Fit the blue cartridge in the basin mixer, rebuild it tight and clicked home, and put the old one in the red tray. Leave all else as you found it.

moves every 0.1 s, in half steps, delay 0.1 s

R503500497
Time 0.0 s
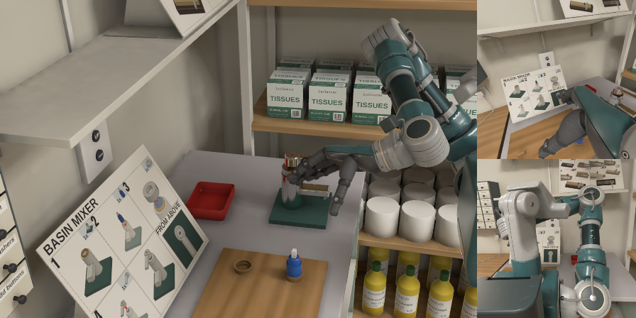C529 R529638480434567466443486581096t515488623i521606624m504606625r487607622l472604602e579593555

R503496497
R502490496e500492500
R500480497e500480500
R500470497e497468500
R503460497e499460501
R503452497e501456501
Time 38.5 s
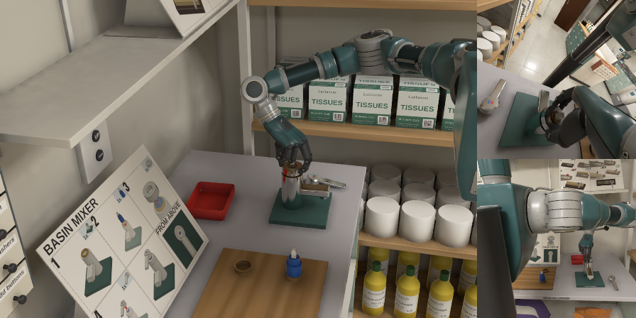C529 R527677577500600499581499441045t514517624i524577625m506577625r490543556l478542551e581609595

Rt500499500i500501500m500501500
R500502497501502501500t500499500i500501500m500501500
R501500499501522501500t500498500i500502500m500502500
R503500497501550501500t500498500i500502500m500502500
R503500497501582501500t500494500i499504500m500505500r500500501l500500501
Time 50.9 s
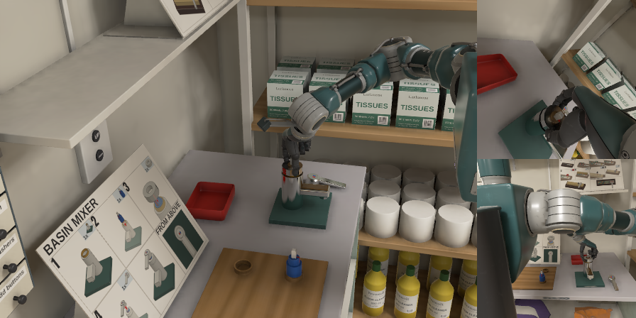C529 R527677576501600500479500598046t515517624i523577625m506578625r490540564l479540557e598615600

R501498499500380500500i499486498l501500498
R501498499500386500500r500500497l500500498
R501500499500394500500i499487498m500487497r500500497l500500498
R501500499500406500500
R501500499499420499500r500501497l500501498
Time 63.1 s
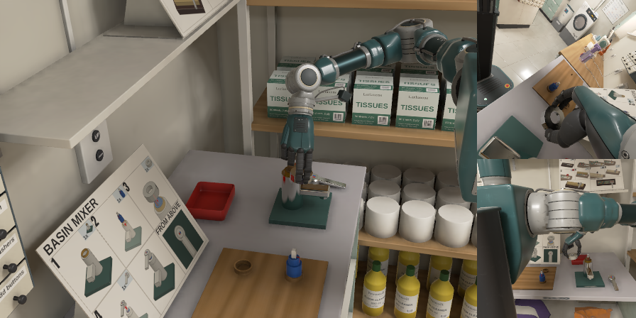C529 R531670549494600504482503402045t515517624i524577626m507577625r490543556l478542551e607607603

R510604446493544493500
R509590459496534496500
R507578473499520499500
R504568484499510501500
R503558494
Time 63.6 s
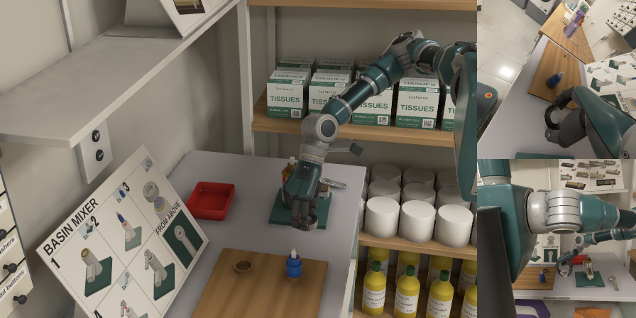C529 R533695537501600500449501414045t515517624i524577626m507577625r490543556l478542551e604615601

R503548497500500500500
R503528497
Rt503526494i497486497
R501500496
hold
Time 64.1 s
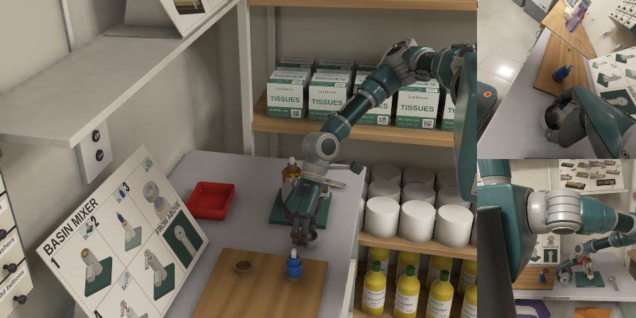C529 R533705537501600500448500415045t515517624i524577626m507577625r490543556l478542551e602619600

hold
R501500499
R501504499
R501508496
R501508496
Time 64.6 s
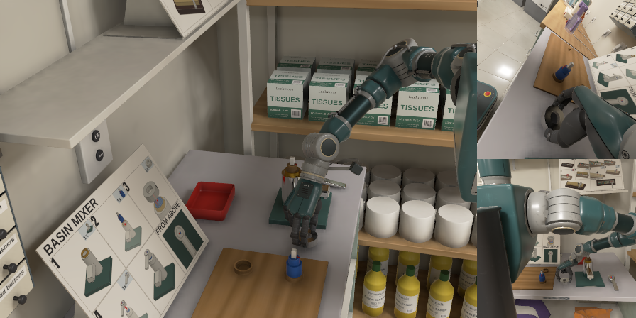C529 R533705537500600500448500415045t516517625i523577625m506577625r490543556l478542551e602619600

R503508497
R501510499
R503510497
R503498497
hold
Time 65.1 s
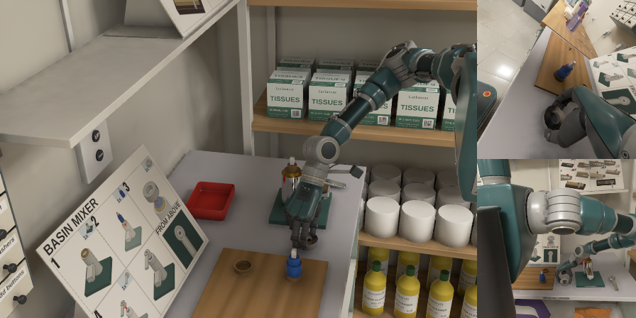C529 R533707537500600500448500415045t516516625i523576625m506576625r490543556l478542551e602620599

R500498497
hold
hold
hold
Rt501524495i499488498m500490498
R501500499t500511498i499495499m500495499
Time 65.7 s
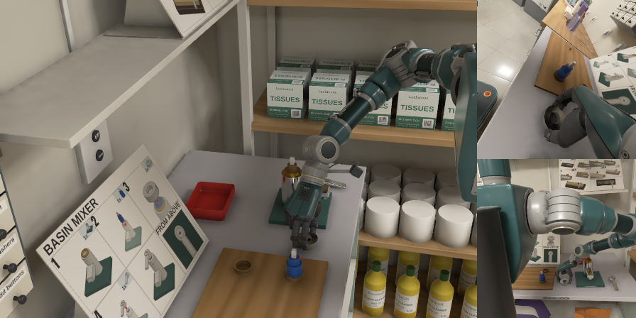C529 R533707537500600500448500415045t516516625i523576625m506576625r490543556l478542551e602620599

Rt500499500i500501500m500501500
R503496497
R503478497t500498500i500501500m500501500
R501454499t500498500i500502500m500502500
R499428504500502503500t500497500i500504500m500504500
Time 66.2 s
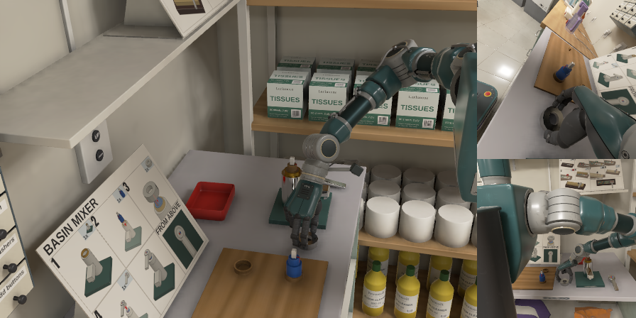C529 R533704537500600500448500415049t516514625i524578625m506578625r490543556l478542551e602620599

R499412513501500504500t500496500r500498503l501498503
R496402530503500506500t499498500r501497504l500499503
R495396545504500510500r500498506l500499504
R494392555506500511500l500499502
R494394561504500510500t500501500r500500503l501498504
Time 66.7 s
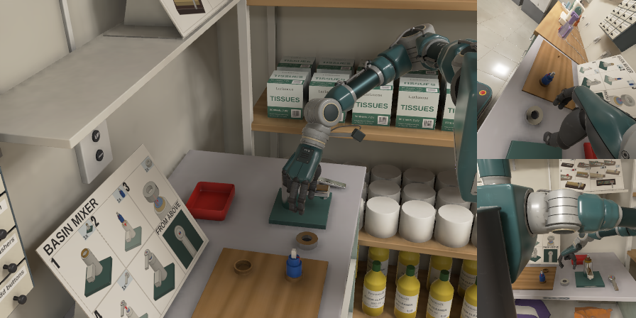C529 R532682544494600502447499415057t515510625i524582625m506582625r490540561l478541555e611610603

R490408574503500506500r500500502
R487428588500500500500r500500502l501499503
R483458601497500492500r500500502
R483482601494500486500r500500502l500500502e490490502
R486496581496500485500
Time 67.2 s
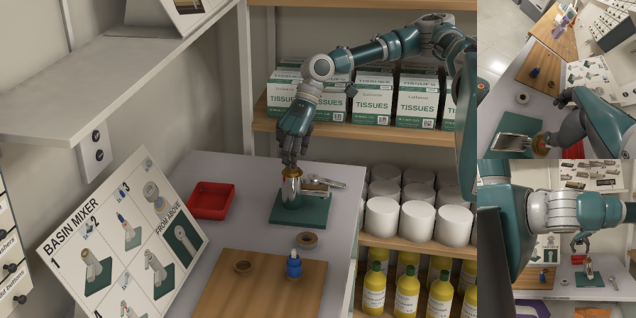C529 R529664566494600502447499415056t515511625i524582625m506582625r490540565l479539559e620603604

R491498555497500489500
R499500524
hold
R503500497
hold
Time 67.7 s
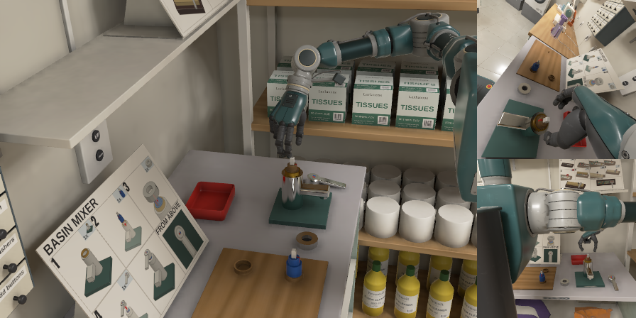C529 R528663576500600500447500415056t515511625i524582625m506582625r490540566l478539560e617603604

hold
hold
R501518496t500503500i500497500m500497500
R501538493t500505500i500495500m500495500
R501546493i500495500m500495500
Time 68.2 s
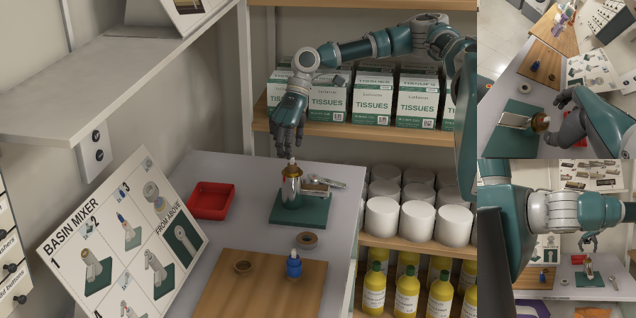C529 R527666576500600500447500415053t515512625i524581625m506581625r490540566l478539560e617603604

R500538494t500504500i500495500m500495500
R500532497t500504500i500495500m500495500
R503530497t500504500i500495500m500495500
R503518497t500504500i500495500m500495500
Rt500504500i500495500m500495500
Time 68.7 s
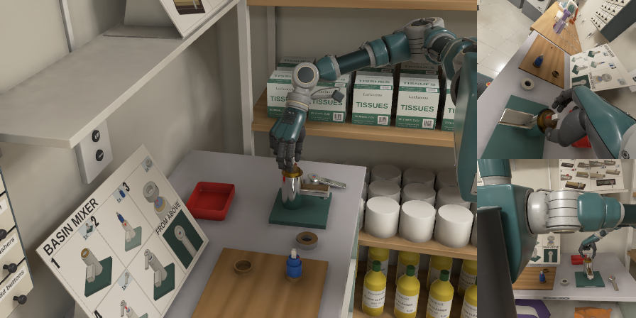C529 R527675576500600500447500415039t515519625i524573625m506573625r490540566l478539560e615606603

Rt500505500i500495500m500495500
Rt499505500i500495500m500495500
Rt499505500i500495500m500495500
Rt500505500i500495500m500495500
Rt500505500i500495500m500495500
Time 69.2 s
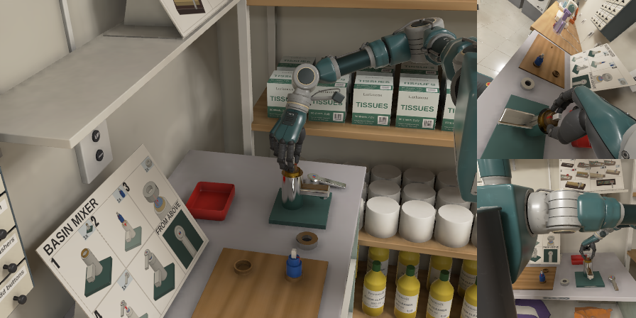C529 R527675576500600500447500415025t515525625i524565625m506565625r490540566l478539560e615606603

Rt500506500i500495500m500495500
Rt500501500i500495500m500500499
Rt501508498i499497499m500497498l500500499
Rt501516495i499494497m500493497r500500497l501500497
Rt502519494i499493497m500492497
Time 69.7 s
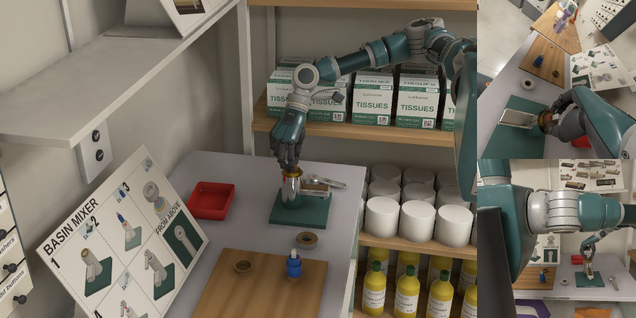C529 R527675576500600500447500415019t515528625i524561626m506562625r490540566l478539559e615606603

Rt501514496i499493498m500493498r500500497l501501497
Rr500500497l501501497
Rt501514496
Ri498492497m499493497r500500497l500500498
Rr500500497l500500498
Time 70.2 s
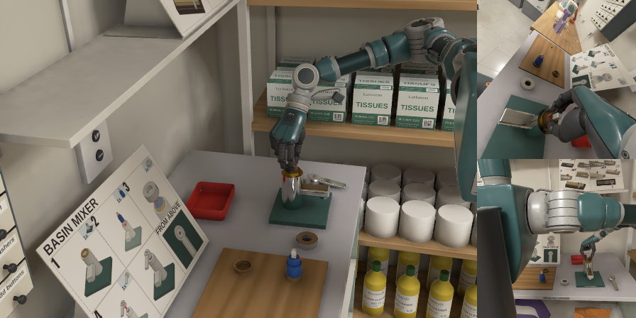C529 R527675576500600500447500415018t515529624i524562626m506562625r490540561l479540555e615606603

R501492499t501515495m500492497l500500498
R503480497t501516495r500501497l500501498
R501464496
R501456496t501517495l500501499
R500452497i499492497m499492497r500501499l500501499
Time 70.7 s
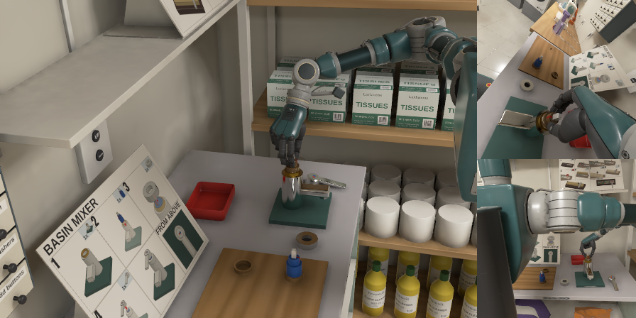C529 R527671576500600500447500415018t515529624i523562625m507562625r490541557l479541552e616605604

R501452499500502500500i499491497
R493448499501508504500t501518494r499501499
R479440499504518513500r499501499
R458452501507534524500t502519494m500491496r500502499
R434476502510552535500
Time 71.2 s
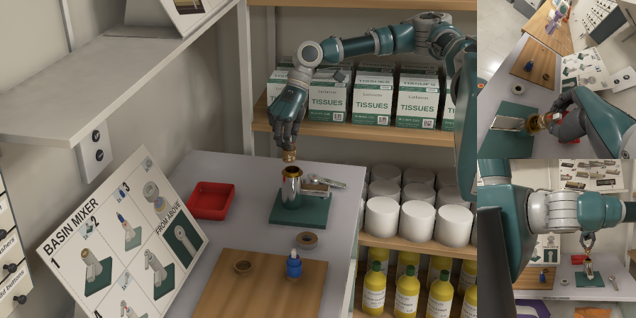C529 R524658576495600502440498420017t515530624i524561625m506562625r490542556l478542551e618603604

R422502503509562542500i498490497r500501500
R424516501505556538500
R429524501498546531500e473510499
R431532500495542526500e463522498
R424538501492544523500e453546494
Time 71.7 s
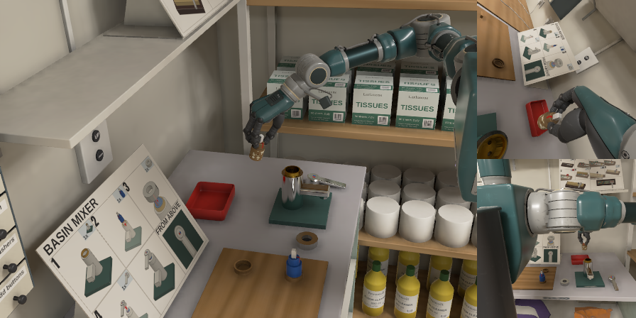C529 R505660578470595514414480454017t515530624i524562625m506562625r490543556l478542551e618603604

R414550500488548521500e438578484
R401558504482552507500e415578476
R390564510474554481500
R391560512470548459500
R407558507471538450500
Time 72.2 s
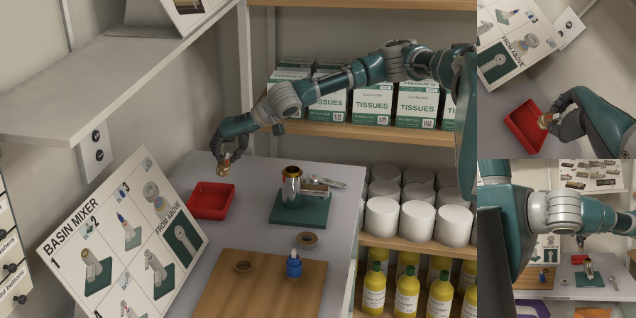C529 R481673581476596512403476497017t515530624i524562625m506562625r490543556l478542551e598618599

R439552502477526458500
R473548499488514478500
R496536499
R504518499500500500500
R503504497500500500500
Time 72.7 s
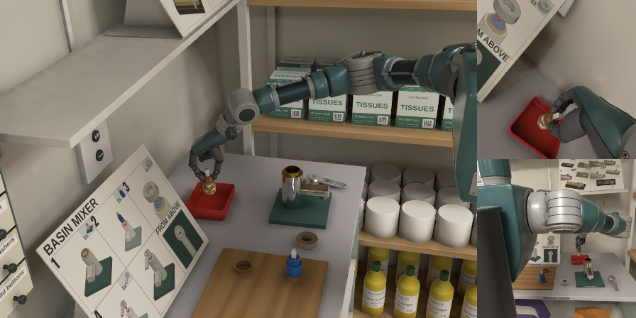C529 R471685582500600500401500514017t515530624i524562625m506562625r490543556l478542551e576621589

hold
hold
R501516501
R503532506
R503542508
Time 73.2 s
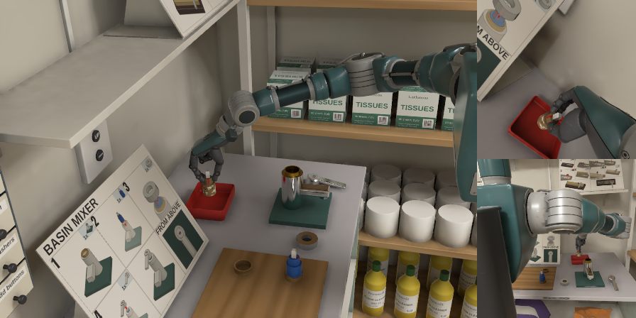C529 R471687582500600500401500514017t515530624i524562625m506562625r490543556l478542551e576622589

R502536507
R503522503
hold
R501498499
hold
hold
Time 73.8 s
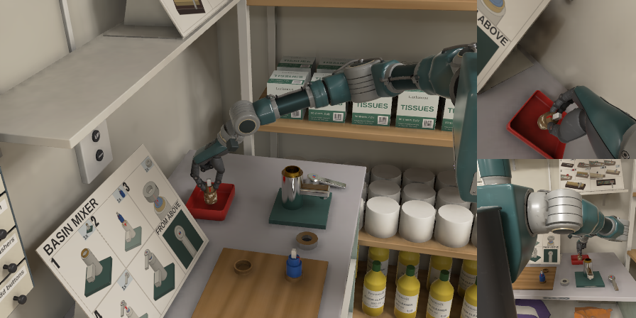C529 R471693584500600500401500514017t515530624i524562625m506562625r490543556l478542551e575625587

R501500496
R503504497t500519494
R503508497
R503510497
R501512496
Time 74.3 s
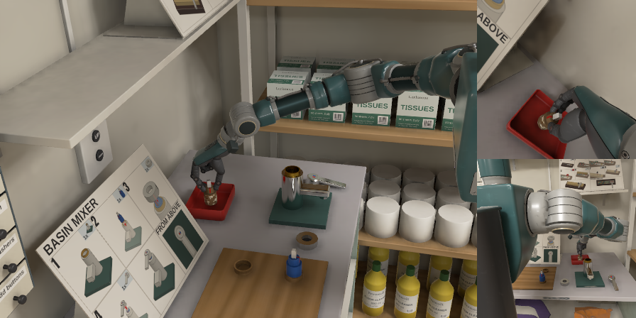C529 R471695584500600500401500514017t515530624i524561625m506562625r490543556l478542551e575626587

R501512496
R503498497
hold
hold
hold
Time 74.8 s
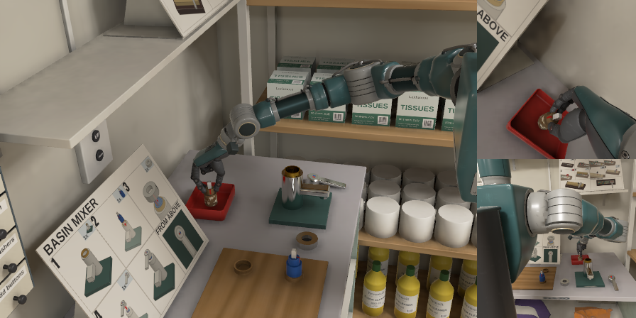C529 R471696584500600500401500514017t514529624i524561625m506562625r490543556l478542551e575626586

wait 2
Rt502516495i499492497m500493497
R501498496500498500500t501507498i500496499m500497499
Rt500499500i500501500m500501500
R501494496500500500500
R503474497t500499500i499502500m500502500
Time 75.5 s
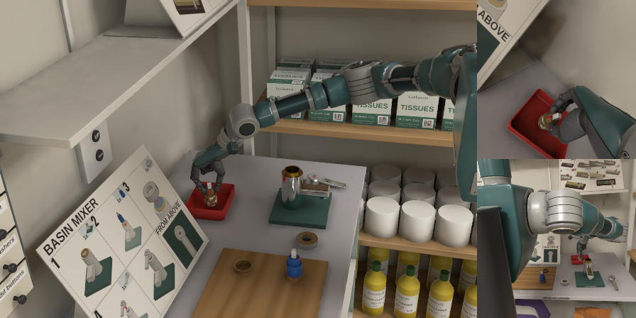C529 R471696584500600500401500513020t515528624i524562625m506563625r490543556l478542551e575626586

R504448496t500498500i500502500m500502500
R511422489503498506500t500496500i500505500m500505500
R525412477507492510500t500490500i500511500m500510500r500500503l500499504
R554432450513480521500t500486500i500515500m500515500r500498506l500499503
R582460424517468531500i500513500m500513500r500496505l501498506
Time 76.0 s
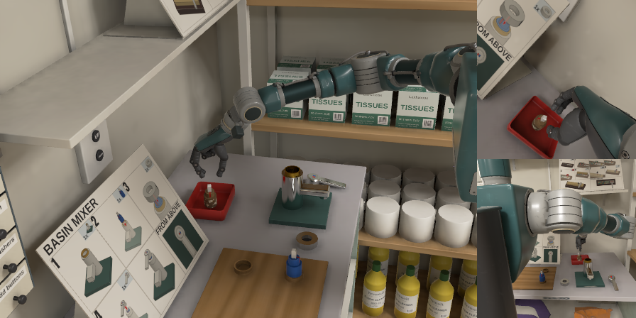C529 R474681581495600503401495510035t514521624i524571625m506571625r490543558l478541553e579622591

R602484406520462536500r500498505l501499504
R603488402519460538500t501498500r500501503l500500503
R597492397519456532500r500501503l500500502e587506517
R586496391516454524500r500500502e560498510
R566498383513450510500
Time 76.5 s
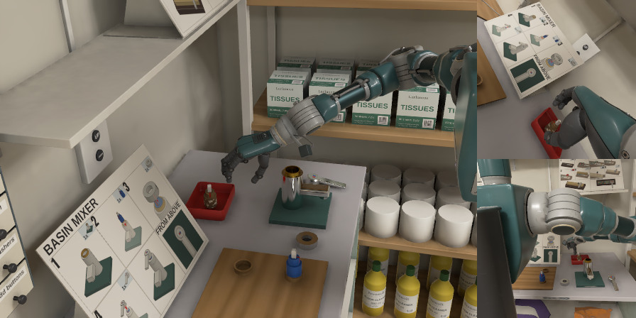C529 R496676559464592513409468474054t515512624i524581625m506581625r490541564l478540558e604623599

R550500376508448497500r500499501l501500501
R542500373507446487500
R545504376507450479500r500500501
R553508379504456467500
R562512384502462458500
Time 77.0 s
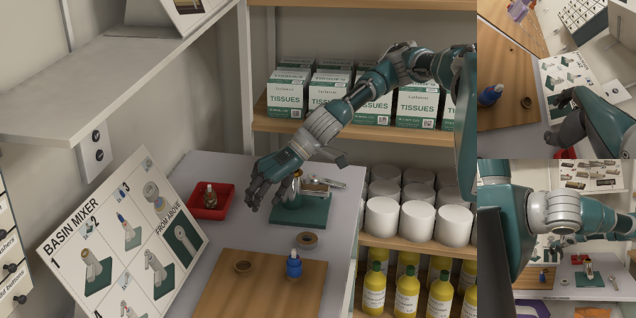C529 R509676529467594504427477436054t515512624i524581625m506581625r490540566l479540559e600620599

R562514393501466453500
R556516404501472456500
R540524433499482469500
R522530463500490483500
R510524487
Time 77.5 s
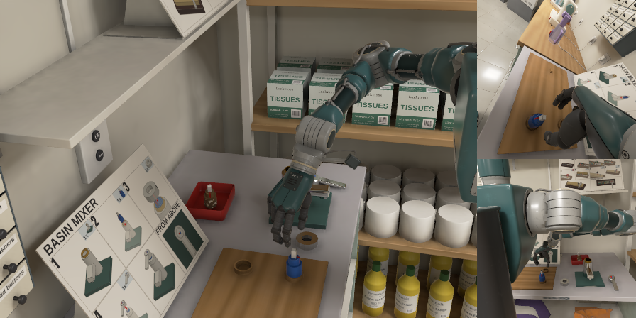C529 R522681507498600500440499420054t515512624i524581625m506581625r490540566l479540559e582617593

hold
hold
hold
R497518494t500503500i500497500m500497500e493500496
R496536493t500505500i500495500m500495500e491512492
R496544493t500505500i500495500
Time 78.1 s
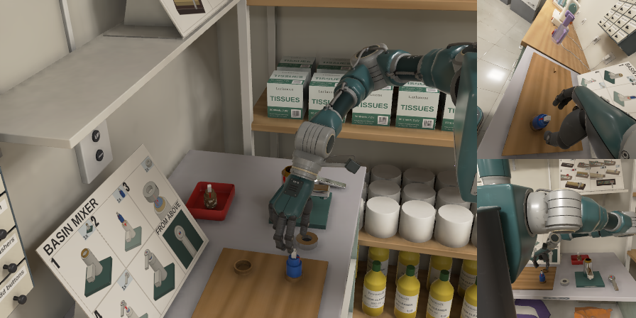C529 R523684506500600500440500420053t515513624i524581625m506581625r490540566l479540559e580619592

R500538494t500504500i500495500m500495500
R501532496t500504500i500495500m500495500
R503528497t500504500i500495500m500495500
R503520497t500504500i500495500m500495500
Rt500504500i500495500m500495500
